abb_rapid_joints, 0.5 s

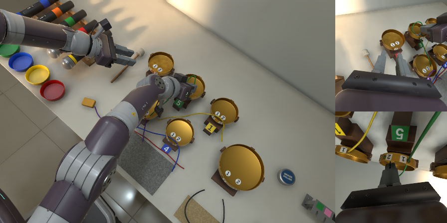R joints -20 79 -4 41 -55 31 46, 775 -31 99, 76 -17 -63, -8 93 -35, 3. L joints 12 41 25 73 100 34 52, 678 192 130, 71 -41 -57, -50 -87 1, 30. Torso joints 665. Camera 401 -199 749, 34 22 -91, 71 -69 10
T_ROB_R: MoveAbsJ [-19.8,79.1,-4.4,40.6,-55.3,30.7,46.5], vmax, fine, tool0;
T_ROB_R: g_MoveTo 2.7;
T_ROB_L: MoveAbsJ [11.6,40.9,25.3,72.9,99.6,33.8,52.0], vmax, fine, tool0;
T_ROB_L: g_MoveTo 29.8;
Set_torso [664.9];

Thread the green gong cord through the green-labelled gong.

T_ROB_R: MoveAbsJ [-18.5,80.8,-6.2,39.3,-50.0,27.1,37.5], vmax, fine, tool0;
T_ROB_R: g_MoveTo 0.0;
